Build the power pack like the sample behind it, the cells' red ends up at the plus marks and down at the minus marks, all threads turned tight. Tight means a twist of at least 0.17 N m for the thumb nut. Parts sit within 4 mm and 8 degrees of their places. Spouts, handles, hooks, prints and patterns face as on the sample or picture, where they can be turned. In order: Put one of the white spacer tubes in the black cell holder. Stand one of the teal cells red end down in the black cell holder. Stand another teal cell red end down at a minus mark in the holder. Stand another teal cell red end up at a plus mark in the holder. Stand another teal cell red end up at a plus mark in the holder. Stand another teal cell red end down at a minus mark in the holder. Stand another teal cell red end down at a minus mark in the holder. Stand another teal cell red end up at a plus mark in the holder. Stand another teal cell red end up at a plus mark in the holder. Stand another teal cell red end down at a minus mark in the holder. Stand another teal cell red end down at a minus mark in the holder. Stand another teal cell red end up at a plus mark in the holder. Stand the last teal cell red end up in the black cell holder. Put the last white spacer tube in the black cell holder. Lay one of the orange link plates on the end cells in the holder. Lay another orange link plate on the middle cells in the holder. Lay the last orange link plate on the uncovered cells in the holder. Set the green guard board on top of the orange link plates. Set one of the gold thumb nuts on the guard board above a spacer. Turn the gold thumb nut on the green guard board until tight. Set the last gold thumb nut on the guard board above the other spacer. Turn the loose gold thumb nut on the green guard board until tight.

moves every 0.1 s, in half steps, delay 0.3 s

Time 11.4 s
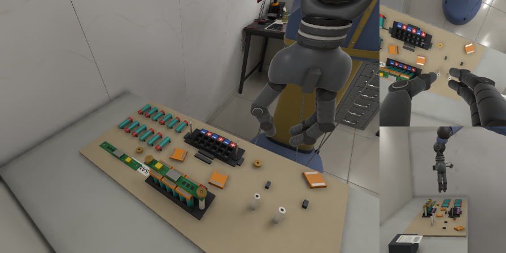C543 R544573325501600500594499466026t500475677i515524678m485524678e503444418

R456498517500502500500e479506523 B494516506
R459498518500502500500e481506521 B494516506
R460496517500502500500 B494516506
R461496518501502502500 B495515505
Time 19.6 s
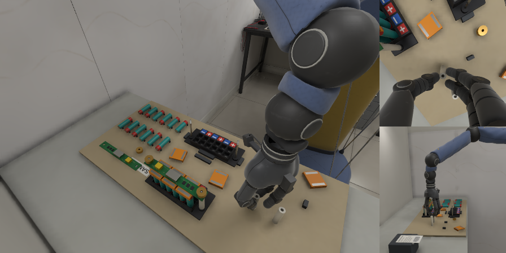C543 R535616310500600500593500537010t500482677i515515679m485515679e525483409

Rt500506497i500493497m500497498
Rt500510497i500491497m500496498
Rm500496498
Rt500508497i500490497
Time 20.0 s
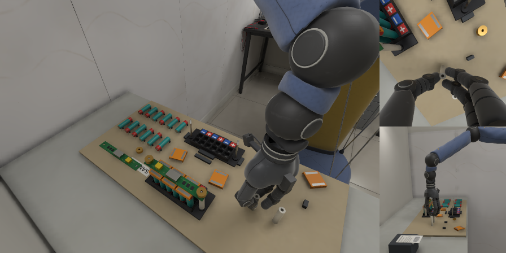C543 R535616310500600500593500537005t500484677i515514679m485509678e525483409

R501492502i500489496
R501486502
R503476500
R503464500
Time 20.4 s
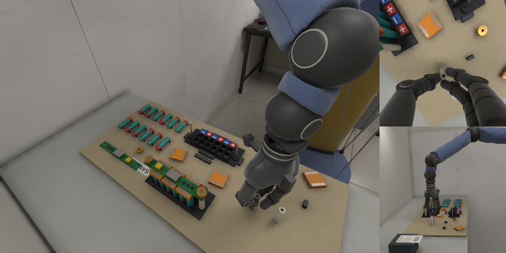C543 R535616310500600500593500537000t500487676i515514679m485505676e525483409

R501454502
R501450504
R493454518
R479460535501498502500
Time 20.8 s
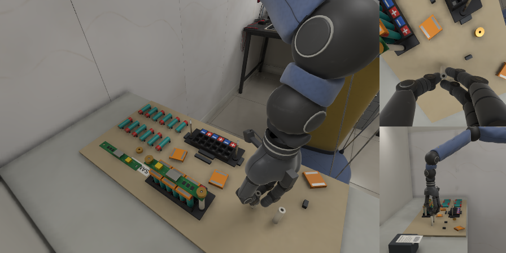C543 R535611310500600500593500537000t500487676i515514679m485505676e525480410

R465468558500496500500e476480552
R455474577500496500500
R450478588502494499500
R447480590502494499500
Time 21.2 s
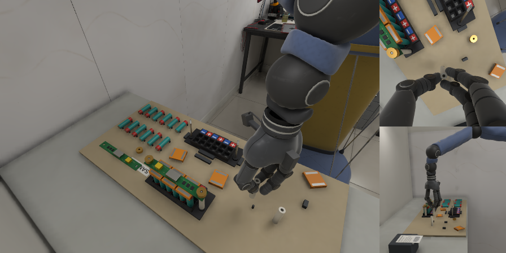C543 R533602314499600500592501538000t500487676i515514679m485505676e523475415

R446480589503494500500e470494581
R446480589501494502500e474492580
R449480589e475496585
R449480589502496499500e478500585
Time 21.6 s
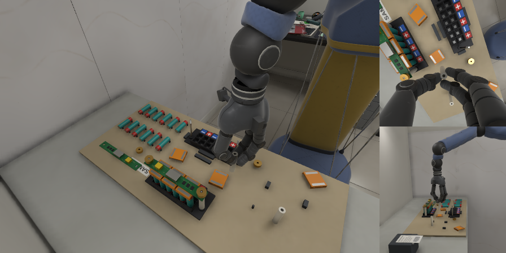C543 R522598332500600499591500542000t500487676i515514679m485505676e515472434

R445480592502494499500e481502586
R446480589501494502500e484506583
R450482584501494502500e487510577
R457486576e491508569
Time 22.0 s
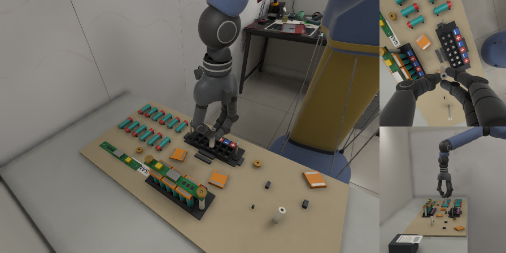C543 R510594352500600499589500545000t500487676i515514679m485505676e509470454

R468490558503498500500
R481496536
R493498515501498502500
R499498506
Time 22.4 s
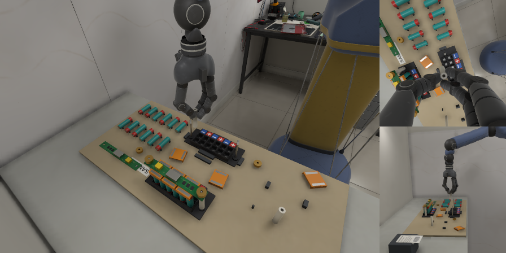C543 R498591370500600499587500549000t500487676i515514679m485505676e506471473

hold
hold
hold
hold
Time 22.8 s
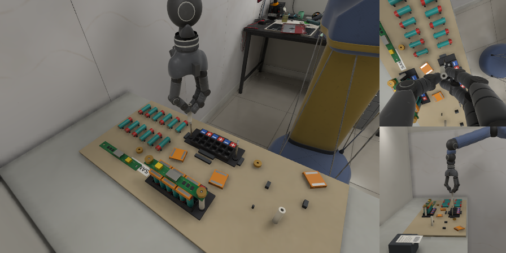C543 R495591375499600500587500550000t500487676i515514679m485505676e506472477

hold
Rt500505498i500488495
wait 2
R502496503500500497500
R502496506504500495500
R500498507507500492500
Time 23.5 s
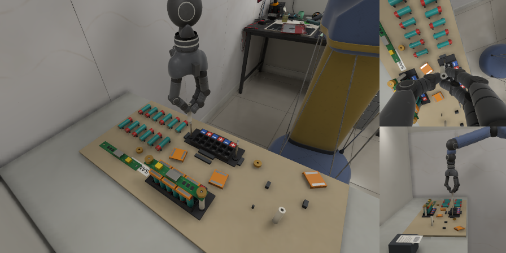C543 R495591375499600500587500550000t500487676i515514679m485505676e506472477

R500498507507500492500
R502500506505500494500
hold
R502500503
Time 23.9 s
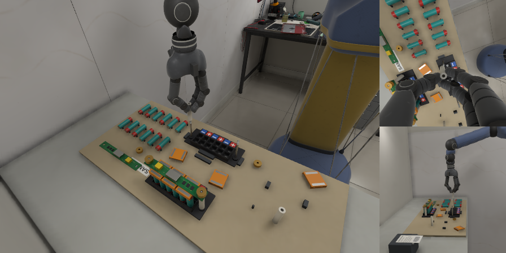C543 R495591376503600503587496550000t500487676i515514679m485505676e506472476

R503504500
R503508500
R503508500
R503506500
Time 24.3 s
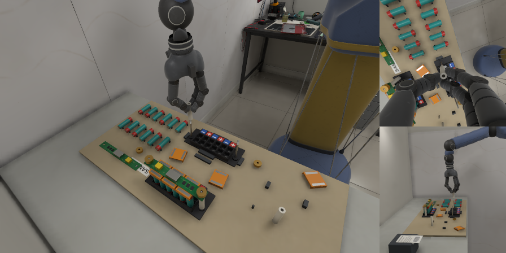C543 R495592377506600505587492550000t500487676i515514679m485505676e506472474

hold
hold
hold
R504504502
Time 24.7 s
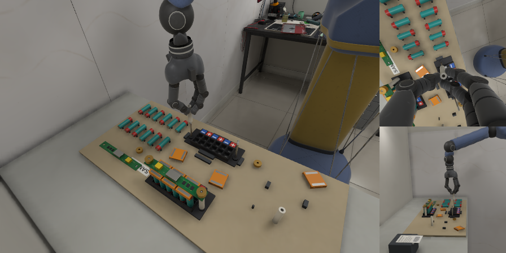C543 R495594377506600505587492550000t500487676i515514679m485505676e506473474

R504516502
R503532500
R503542500501500502500
R502550503
R502550503e492542496
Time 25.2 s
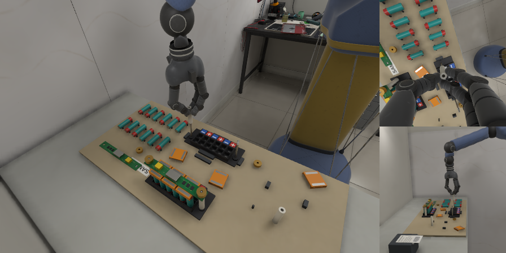C543 R495596377506600505587492550000t500487676i515514679m485505676e506474473

R503542500498500501500e492544496
R501534502e495530494
R503520500
R504508502
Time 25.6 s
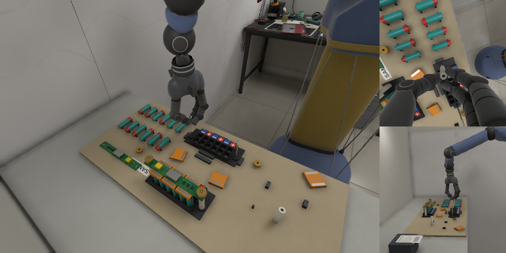C543 R495607377505600506587492549000t500486676i515514679m485505676e505480471

R503500500
hold
hold
hold
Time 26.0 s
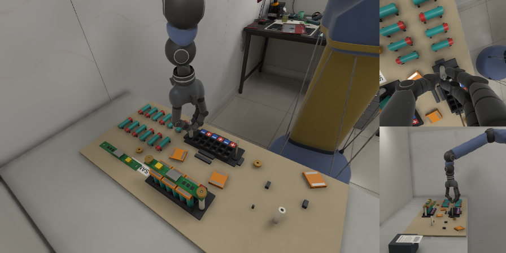C543 R495613377505600506587493549000t500486676i515514679m485505676e504483471

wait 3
Rt500503499i500494498
Rt500501500i500499500
Rt500498500i500502500m500502500
Rt500497500i500503500m500503500
Rt500496499i500503499m500505500
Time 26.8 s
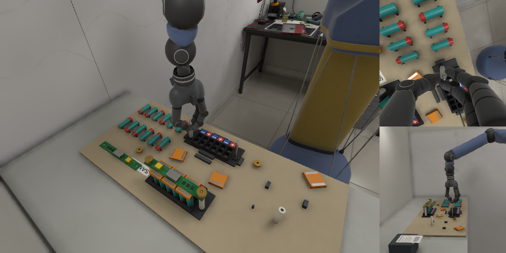C543 R495613377505600505587493550001t500486676i515514679m485505676e504483471

Rt500494500i500504499m500509501
Rt500497500i500503499m500510502
Rt500498500i500501500m500508502
R503492500
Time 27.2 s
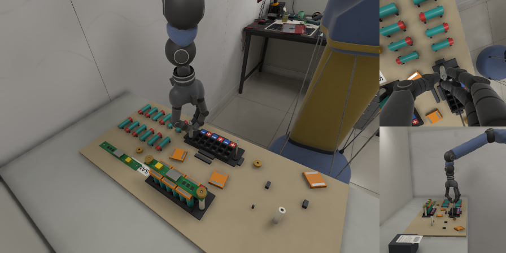C543 R495613377505600506587493549008t500482676i515517679m485508675e504483471

R503482500m500503501
R504468502
R504454502
R504454502
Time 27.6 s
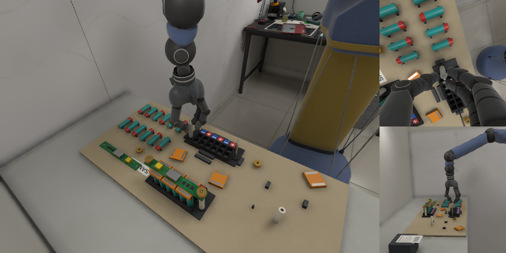C543 R495612377505600505587493550016t500480676i515519678m485517677e504483471

R503464500
R503478500
hold
hold
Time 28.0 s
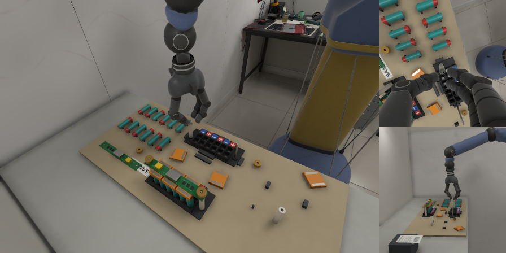C543 R495604377505600505587493550017t500480676i515519678m485518678e504481473

hold
R503486500t500491500i500509499m500509500
R500474500t500483500i500517499m500518500
R490470497498498501500t500476500i500522500m500522500e502490496
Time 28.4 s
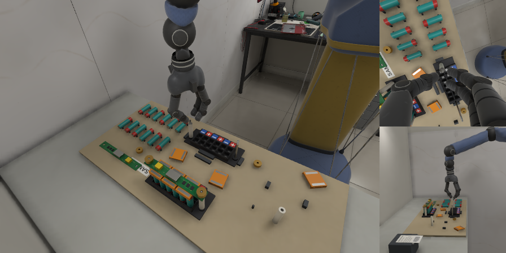C543 R495603377505600505587493550017t500480676i515519678m485518678e505480473

R476474495498494501500t500479500i500522500m500522500e503488490
R457492489498488501500
R441514484497482502500
R429534480497478502500i500503500
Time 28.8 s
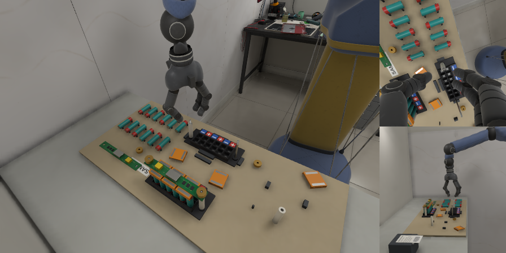C543 R493598376504600505586494551055t500460676i515537678m485537678e505478474

R424544481495478504500
R435552483495482504500e496542468
R453556487495488504500e496550474
R475558493498492504500e496546478
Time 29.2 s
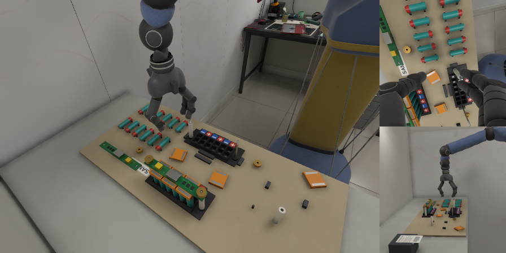C543 R479603373504600504578495562074t500451676i515548678m485548678e505479469

R490552497498496504500e496544488
R500536500e496540495
R502522503e497532500
Re498522497
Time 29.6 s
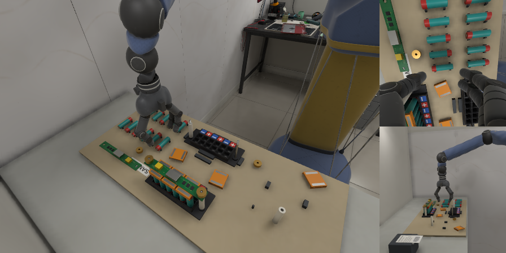C543 R470616370502600502572497569074t500451676i515548678m485548678e505487463

hold
R504498499
hold
R503496500
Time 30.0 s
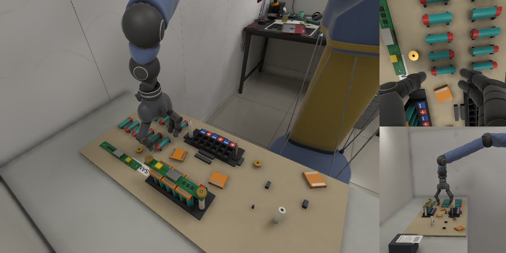C543 R469620370501600502573498569074t500451676i515548678m485548678e504492463

hold
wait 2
R503500500
R504504502
R505510504499500498500
